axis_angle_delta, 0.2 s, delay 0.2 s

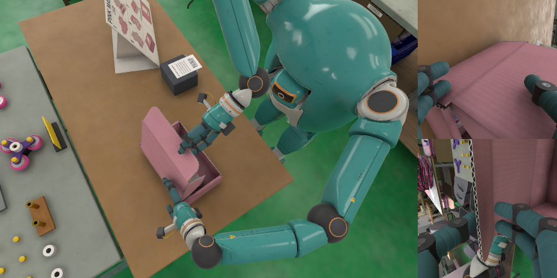R 541 51 1071, 81 6 -58, -58 -5 -81, 16, tips 0 -17 145, 12 16 147, -12 16 147. L 631 95 908, 3 -80 -60, -15 -59 79, 82, tips 0 50 145, 12 -49 146, -12 -49 147. Base. Camera 650 272 1678, -26 -32 -91, -85 53 5

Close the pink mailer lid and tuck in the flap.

right position: 0.0 0.0 0.1; gripper: 1.4; thumb: 0.0 0.1 0.0; index: 0.0 -0.2 0.0; middle: 0.0 -0.2 0.0
left position: 0.0 0.0 0.0; rotation: 0.83 0.08 -0.55 0.1; gripper: 8.2; thumb: 0.0 0.0 0.0; index: 0.0 0.0 0.0; middle: 0.0 0.0 0.0
base: 0.0 0.0 0.0
